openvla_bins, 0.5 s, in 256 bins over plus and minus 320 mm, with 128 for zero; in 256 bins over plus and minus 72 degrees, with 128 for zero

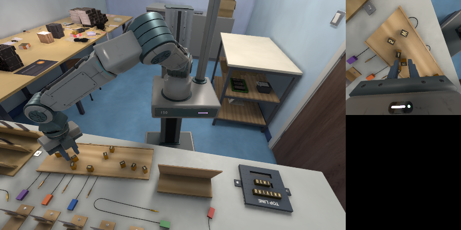R -375 144 606, -7 74 67, 59 -51 63, 25. Base. Camera 1381, 6 -74 -66

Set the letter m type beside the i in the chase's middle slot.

128 130 130 128 128 128 58 128 128 128
